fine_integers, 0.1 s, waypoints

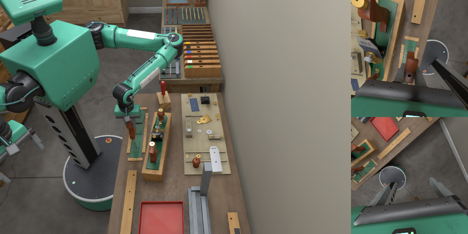R 376 -439 522, 0 0 -100, 0 -100 0, 110. L 401 0 217, 0 -1 -100, -89 -46 0, 25. Base. Camera 931 -551 1116, -30 58 -76, 90 45 -1
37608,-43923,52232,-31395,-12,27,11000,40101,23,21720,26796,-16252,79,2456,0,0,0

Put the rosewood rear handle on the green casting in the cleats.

37598,-43844,52255,-31407,-12,13,11000,40064,21,21089,26942,-16173,-19,702,34,-23,-11
